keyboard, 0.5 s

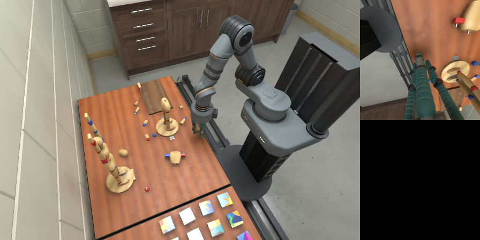R 100 873 590, 0 100 -1, -62 -1 -78, 29. Base. Camera 920, 0 79 61, 100 0 0

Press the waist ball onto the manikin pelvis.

> a50 r110 w19 i1 e16 x29
